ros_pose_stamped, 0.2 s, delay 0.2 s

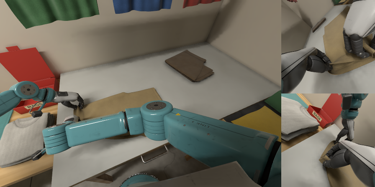R 396 221 859, 3 1 -100, 97 22 3, 11, tips 15 41 125, 21 67 126, 4 66 125. L 527 244 863, 0 0 -100, -42 91 0, 0, tips 17 -49 123, 22 -63 125, 5 -54 125. Base. Head -12 50. Camera 139 -16 1369, 63 -13 -77, -21 -98 0
right_pose: {position: {x: 0.3961, y: 0.2211, z: 0.8587}, orientation: {x: 0.623, y: 0.782, z: 0.011, w: 0.009}}
right_gripper: {position: 0.0107}
right_thumb: {thumb_x: 0.0146, thumb_y: 0.0411, thumb_z: 0.1253}
right_index: {index_x: 0.0211, index_y: 0.0671, index_z: 0.1258}
right_middle: {middle_x: 0.0042, middle_y: 0.0665, middle_z: 0.1252}
left_pose: {position: {x: 0.5265, y: 0.2436, z: 0.8625}, orientation: {x: -0.216, y: 0.976, z: -0.001, w: 0.001}}
left_gripper: {position: 0.0000}
left_thumb: {thumb_x: 0.0165, thumb_y: -0.0495, thumb_z: 0.1234}
left_index: {index_x: 0.0218, index_y: -0.0633, index_z: 0.1247}
left_middle: {middle_x: 0.0047, middle_y: -0.0537, middle_z: 0.1252}
base: {forward: 0.0000, left: 0.0000, turn_left: 0.000}
head: {pan: -0.208, tilt: 0.873}

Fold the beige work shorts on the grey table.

right_pose: {position: {x: 0.3950, y: 0.2191, z: 0.8554}, orientation: {x: 0.624, y: 0.782, z: 0.006, w: 0.006}}
right_gripper: {position: 0.0000}
right_thumb: {thumb_x: 0.0199, thumb_y: 0.0751, thumb_z: 0.1064}
right_index: {index_x: 0.0202, index_y: 0.0422, index_z: 0.1168}
right_middle: {middle_x: 0.0042, middle_y: 0.0535, middle_z: 0.1202}
left_pose: {position: {x: 0.5272, y: 0.2431, z: 0.8642}, orientation: {x: -0.216, y: 0.976, z: -0.001, w: 0.001}}
left_gripper: {position: 0.0002}
left_thumb: {thumb_x: 0.0193, thumb_y: -0.0794, thumb_z: 0.1063}
left_index: {index_x: 0.0202, index_y: -0.0432, index_z: 0.1168}
left_middle: {middle_x: 0.0050, middle_y: -0.0417, middle_z: 0.1186}
head: {pan: -0.208, tilt: 0.871}
